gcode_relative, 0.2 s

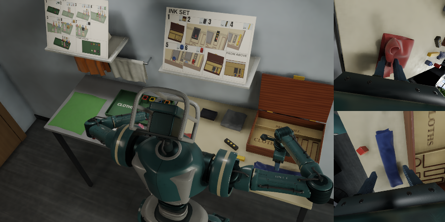R 336 -381 112, 0 0 -100, 100 0 0, 73. L 367 182 28, 1 -52 -85, -5 -85 52, 22. Base. Camera -568 -419 1512, 56 36 -75, 39 -91 -15

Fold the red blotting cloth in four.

T2 G91 G1 X0.1 Y-1.2 Z2.0 A0.8 B0.1 C0.0 S21.8
